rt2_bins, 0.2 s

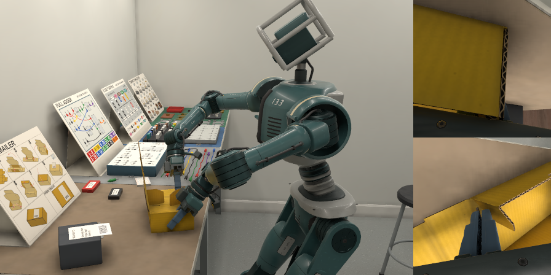R 413 -146 40, 0 54 -84, 1 84 54, 2. L 458 77 26, 65 3 -76, -3 100 1, 9. Base. Camera 554 1407 656, -15 -96 -25, -99 16 0

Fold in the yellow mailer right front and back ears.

0 126 152 128 123 127 129 240 128 128 128 128 128 128 255 128 128 128
